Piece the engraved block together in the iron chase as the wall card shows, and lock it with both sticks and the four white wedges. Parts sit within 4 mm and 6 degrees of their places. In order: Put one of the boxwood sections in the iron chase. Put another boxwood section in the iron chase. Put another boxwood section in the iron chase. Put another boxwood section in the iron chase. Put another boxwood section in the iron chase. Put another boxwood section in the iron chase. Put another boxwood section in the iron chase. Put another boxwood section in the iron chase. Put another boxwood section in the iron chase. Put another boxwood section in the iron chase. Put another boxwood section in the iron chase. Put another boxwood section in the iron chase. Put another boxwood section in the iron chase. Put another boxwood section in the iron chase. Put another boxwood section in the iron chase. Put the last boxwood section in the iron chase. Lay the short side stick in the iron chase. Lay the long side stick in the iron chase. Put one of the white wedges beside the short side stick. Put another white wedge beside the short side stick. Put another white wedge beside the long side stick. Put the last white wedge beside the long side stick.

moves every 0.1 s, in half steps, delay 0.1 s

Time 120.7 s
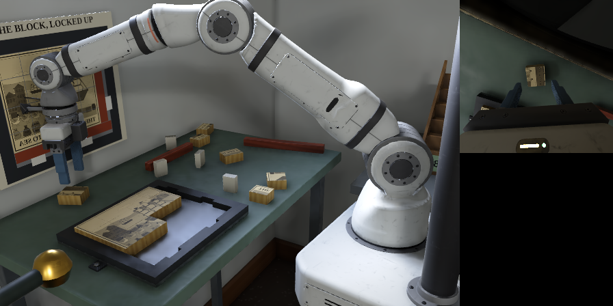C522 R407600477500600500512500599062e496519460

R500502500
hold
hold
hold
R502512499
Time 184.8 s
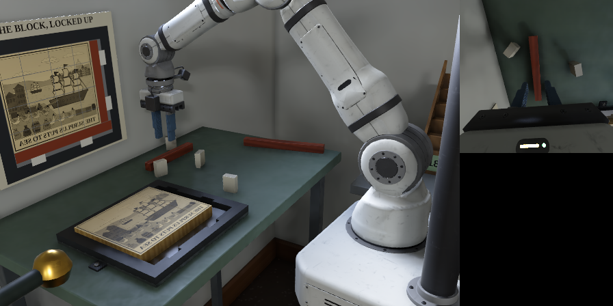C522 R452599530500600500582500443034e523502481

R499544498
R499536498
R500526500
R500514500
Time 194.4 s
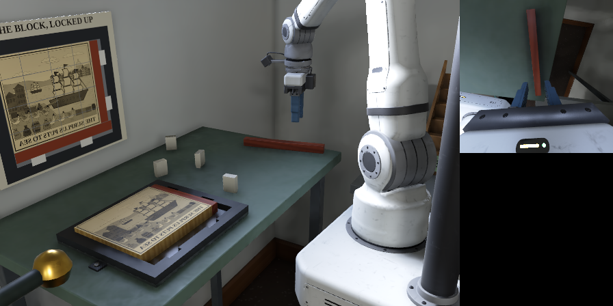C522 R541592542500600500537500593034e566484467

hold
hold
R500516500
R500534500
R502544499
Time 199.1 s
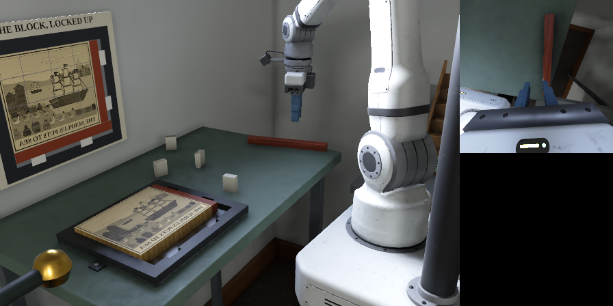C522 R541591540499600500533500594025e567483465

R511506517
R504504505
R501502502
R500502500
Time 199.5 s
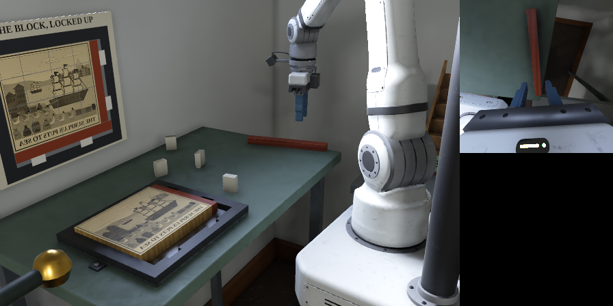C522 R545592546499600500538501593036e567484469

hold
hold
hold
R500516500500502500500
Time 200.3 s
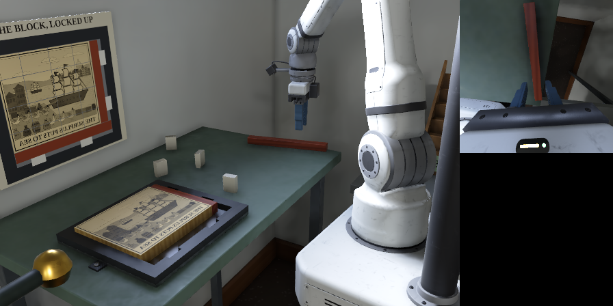C522 R545600546500600500539500592036e566485473

R500544500
R500536500
R499528498
R499514498
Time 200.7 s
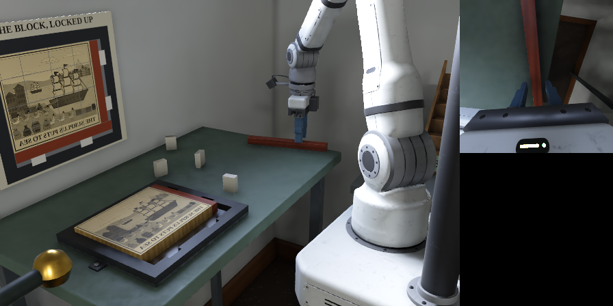C522 R545609546500600500539500592036e564487479

R500504500
hold
hold
R500500500500500500474
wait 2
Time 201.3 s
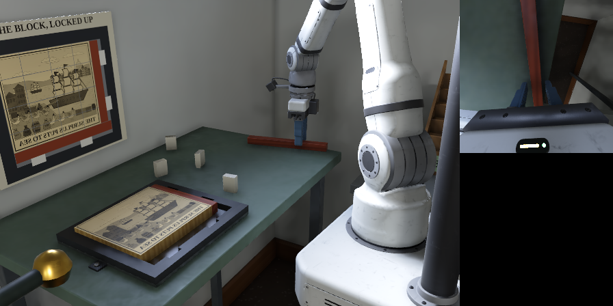C522 R545610546500600500539500592036e564487480

hold
R500498500
hold
R500496500
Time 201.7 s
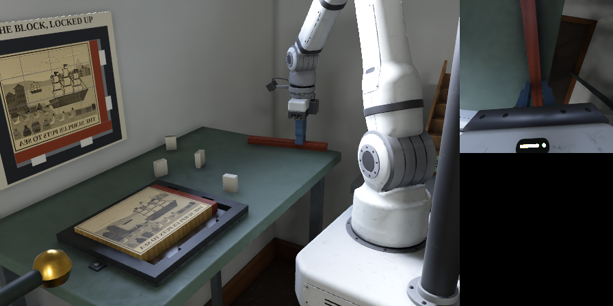C522 R545610546500600500539500592021e564487480

R500484500
R500468500
R497448499498500501500
R497438497494500502500
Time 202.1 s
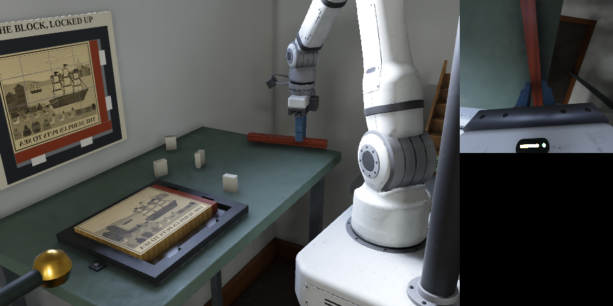C522 R545606546500600500539500592021e564487477

R492444495487500505500
R488458490478500510500
R482478487469500514500
R479492484463500516500
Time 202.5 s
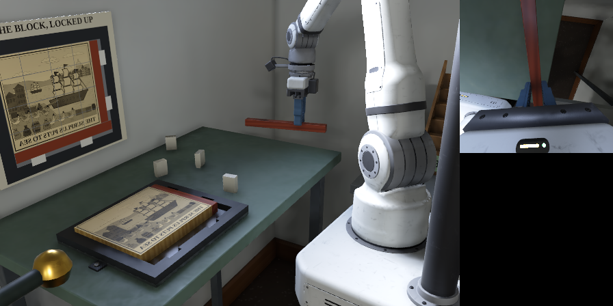C522 R543595544496599491538510592021e566485474

R477500483461500517500
R476500481461500517500
R477500483461500515500
R477500483459500515500
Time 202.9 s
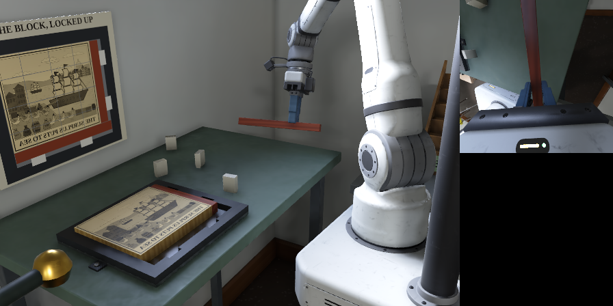C522 R538594541484592464535540585021e564490485

R476504481459500517500
R476508481459502517500
R477520483461502517500
R479532484465500515500
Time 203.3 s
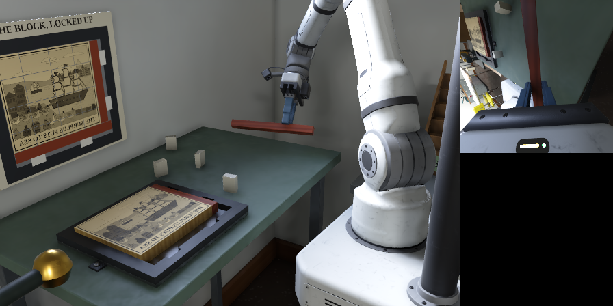C522 R533595537474574438529567569021e563497498

R484540487471500513500
R488540490480500510500
R494534496489500504500
R497524497494500502500
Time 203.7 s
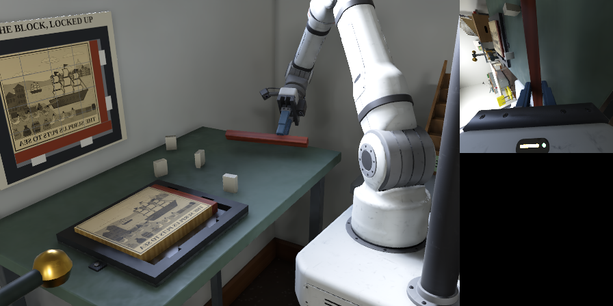C522 R529603534468557424522583552021e561506511

R500518500
R500516500
R500514500
R500510500
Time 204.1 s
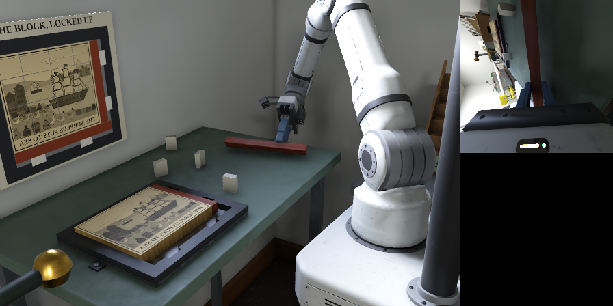C522 R529608534467554423521584550021e560509514

R500506500
R500504500
hold
R502502499
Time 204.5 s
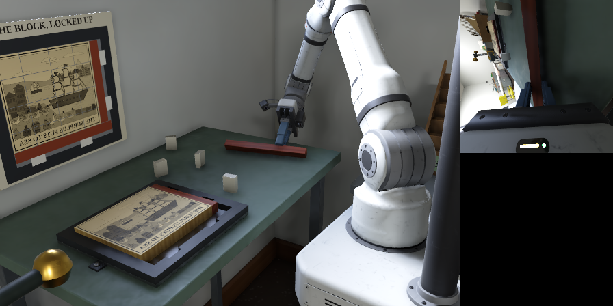C522 R529610534468554423521584550021e560510515

R502500499
hold
R500500500500500500510
R500500500500500500504
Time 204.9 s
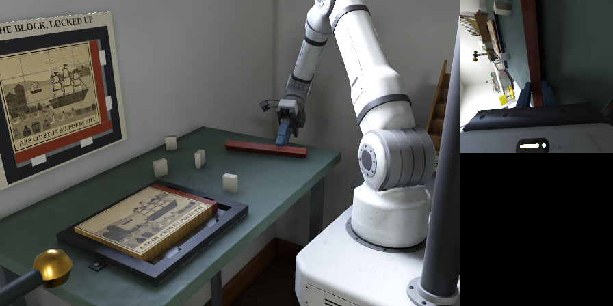C522 R529610534467554423521584550021e560510515

hold
R501502504
R503502509
R506500515
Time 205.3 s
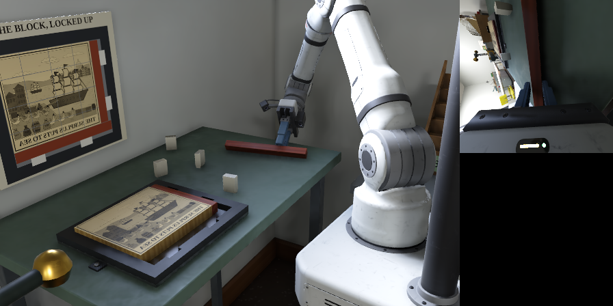C522 R529610534467554422521584550024e560510515

R507500519502500499500
R510498522
R511494524
R509488524
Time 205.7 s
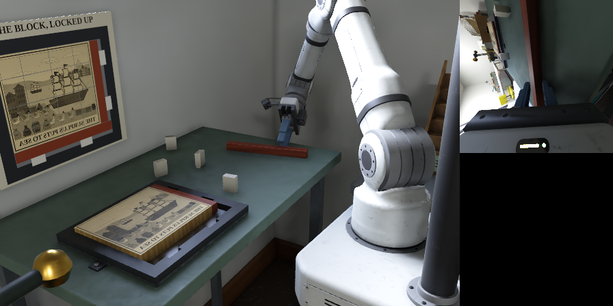C522 R531609538468555423521584550025e561512517

R508486522
R507490514
hold
hold
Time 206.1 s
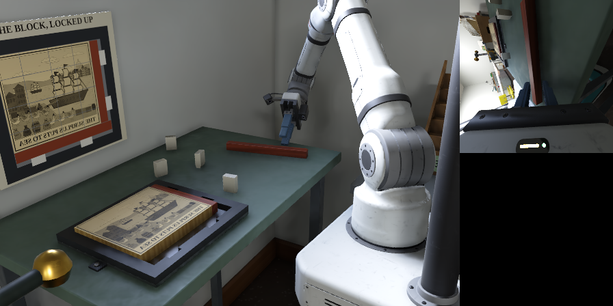C522 R532607542468555423521584550025e562513518

hold
R502486506500500500509
R504472511
R503466509
R501466504502500499500
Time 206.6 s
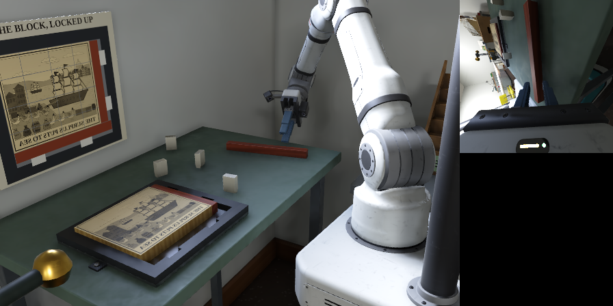C522 R533604543468555423521584550030e562512517

R499458498507500497500
R498450494513500495500
R497454491521500492500
R496466489527500488500
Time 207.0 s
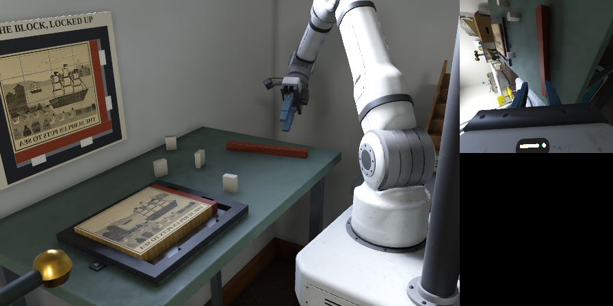C522 R533595543469559426523581555034e563506511

R496482489533500486500
R496494489537500484500
R495500487537500484500
R495500487537500486500
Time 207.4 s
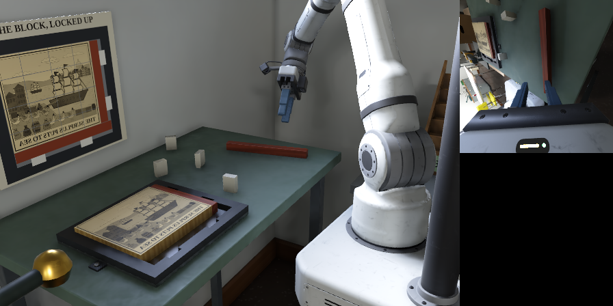C522 R532591541476578442530563572034e562496497

R495500487536500487500
R496500489535500485500
R496500489537500484500
R495500487537500484500
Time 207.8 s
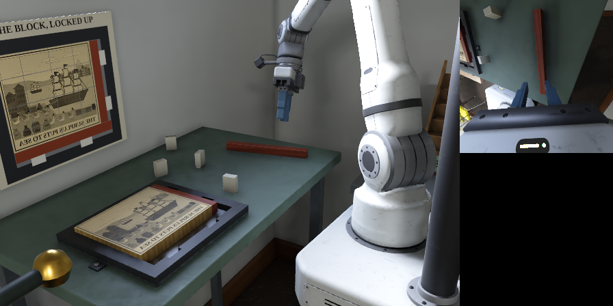C522 R531591538485592465536538585034e563488482

R495500487535500485500
R496502489531500486500
R497504493526500490500
R498504494521500492500
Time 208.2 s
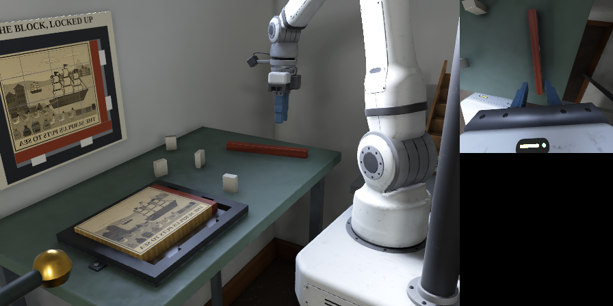C522 R530591535496599490539511592034e564484468

R499502496511500496500
R499502498504500499500
hold
R500502500
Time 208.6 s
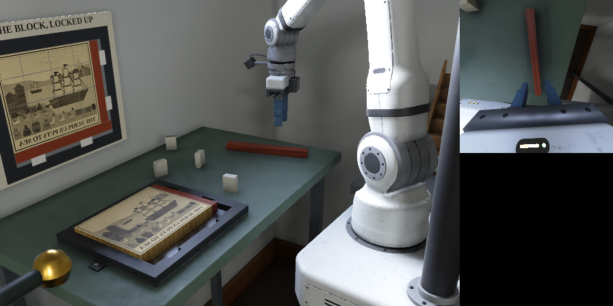C522 R529592535500600500539500592034e565483463

R500502500
hold
hold
hold
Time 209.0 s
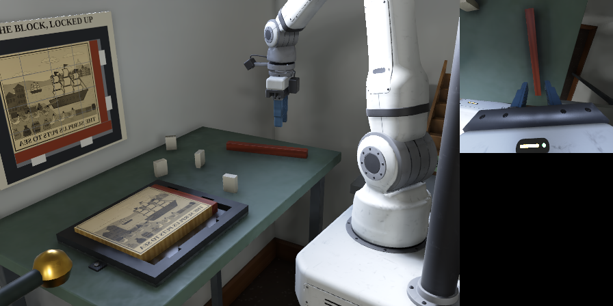C522 R529592535500600500539500592034e564483464

R500516500
R497534499500498500500
R497544499
R499546498
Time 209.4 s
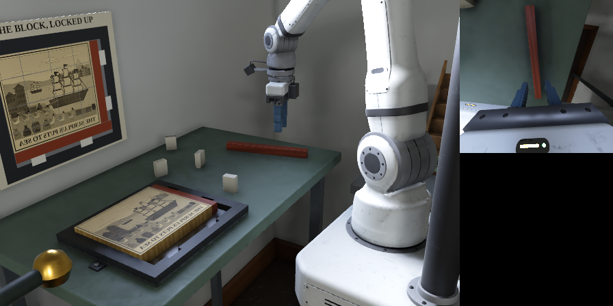C522 R529597535500600500538500592034e563484466

R500546500
R500544500
R500536500
R500526500
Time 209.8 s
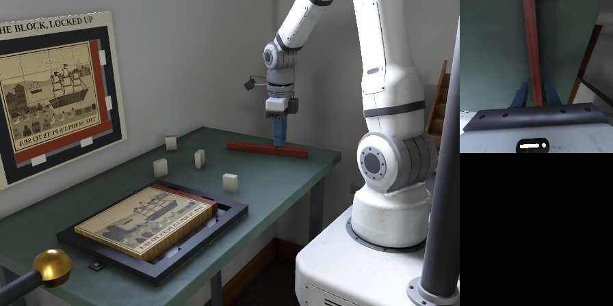C522 R529607534500600500538500592034e561485471

R500514500
hold
hold
R500500500500498500475
hold
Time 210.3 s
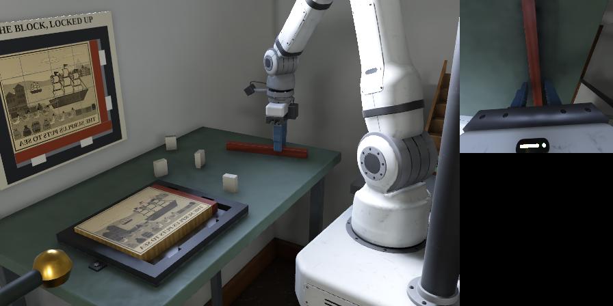C522 R529609534500600500538500592034e559486474

hold
hold
hold
hold
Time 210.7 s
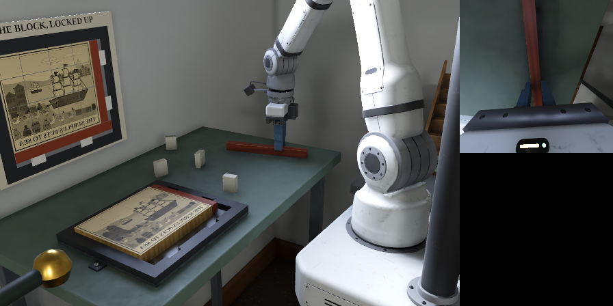C522 R529609535500600500537500593020e559486474

R500496500
R500480500
R499458498
R497434493
R494420485500494500500
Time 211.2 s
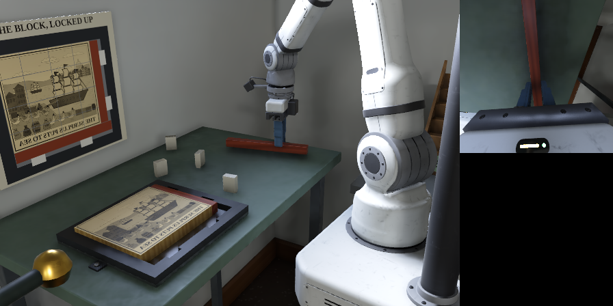C522 R529605534500600500537500593019e561485471

R482428464503484501500
R471446440503476503500
R460472415504468505500
R452492400504460505500
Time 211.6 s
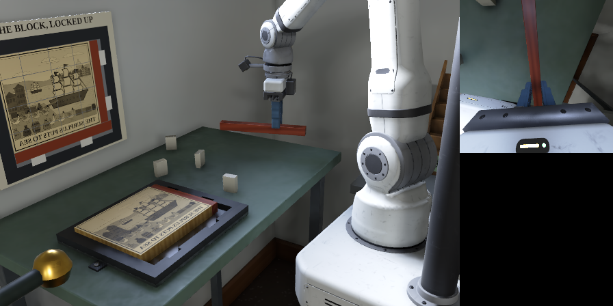C522 R525590527499600502528499596019e566482458

R448500394504456505500
R447500392505456507500
R446500390505456507500
R448500389506456504500
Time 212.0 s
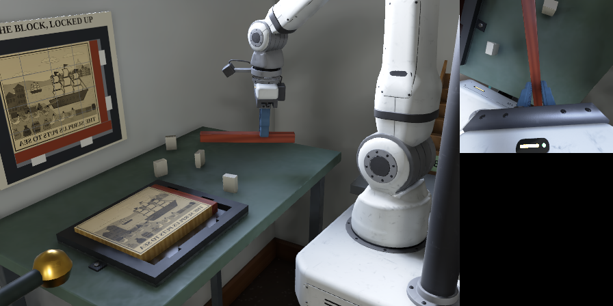C522 R514589505495600505497495600019e574481446

R446502390506456504500
R446502390506456504500
R444500391508456504500
R445500392508456504500
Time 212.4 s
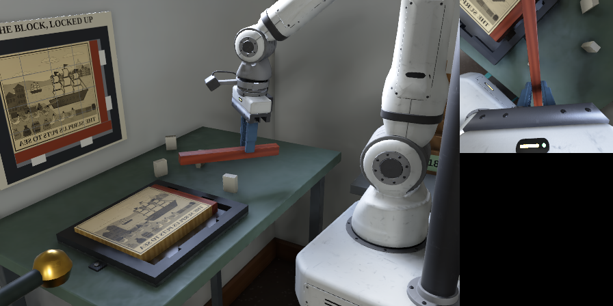C522 R503589481490599508465489593019e580481443

R446504390508456504500
R446508390508456504500
R446518394510456503500
R448528402509460501500
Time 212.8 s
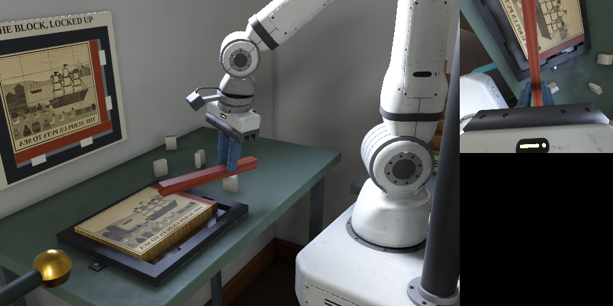C522 R491590457485598511438482576019e578481445

R459534419507468502500
R469536441504476500500
R483530466503486501500
R491522486
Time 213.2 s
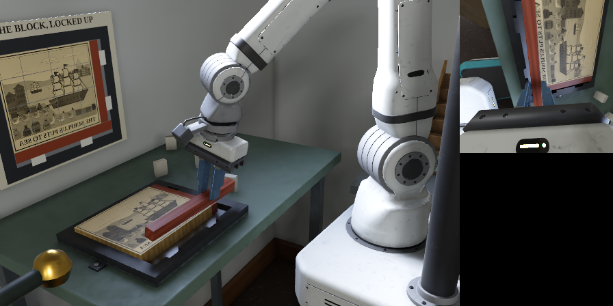C522 R483597440482597513421478558019e566481444

R499512496
hold
R500502500
hold
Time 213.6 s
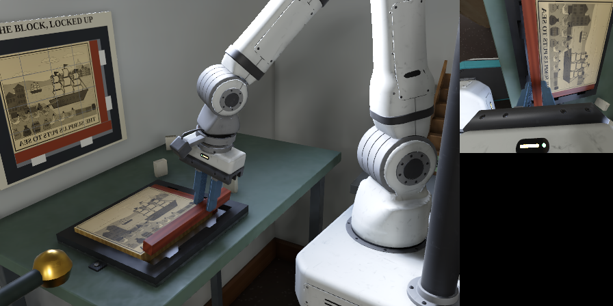C522 R481600438481597513420477556019e562482443

hold
hold
R499506498496500501500
R499514496493500503500
R499518498495500504500
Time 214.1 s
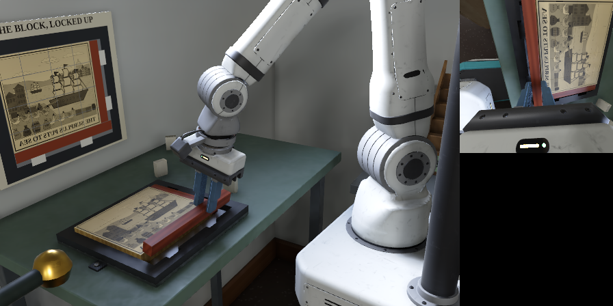C522 R481601438481597512420477556019e562482443

R500516500497500503500
R501512502
R501508504
R503506503
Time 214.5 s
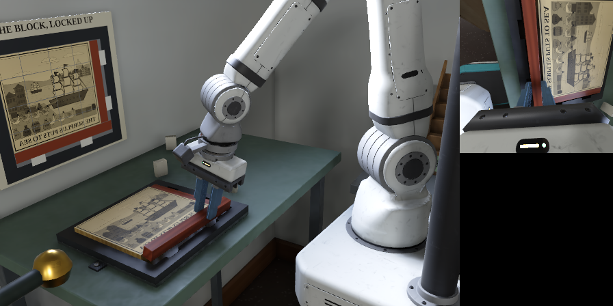C522 R481604438479597509421477557019e560482443

R503504501
R501506502502500499500
R500508500503498497500
R499510498505498496500
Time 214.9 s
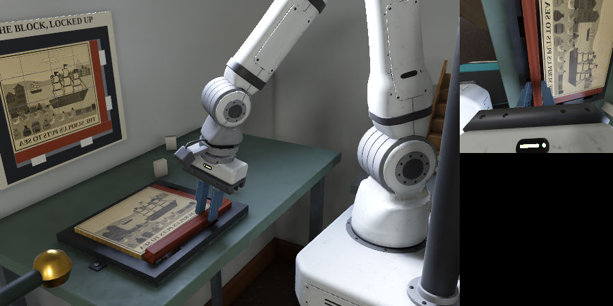C522 R482606438480597510421477556019e559482443

R499508498504500499500
R500506500
R500504500502500499500
hold
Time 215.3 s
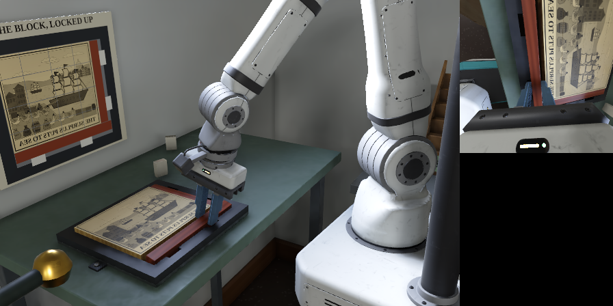C522 R482607438481597512420477556019e557482442

hold
hold
R500500500500500500500
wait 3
R500500500500500500510
R500500500500500500506
hold
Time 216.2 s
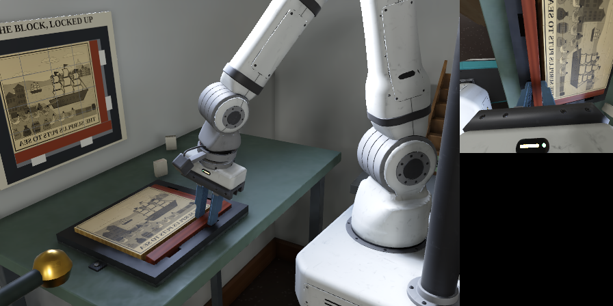C522 R482607438481597513420477556019e556483442

hold
R500500500503500503500
R499498503508500510500
R497496503509500514500
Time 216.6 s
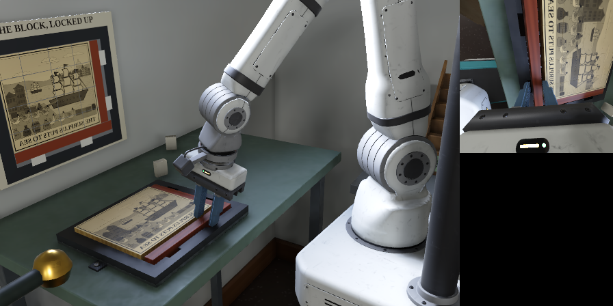C522 R482607438479597515420475555025e556483442

R491498505
R489500506
R489500506
R495500504
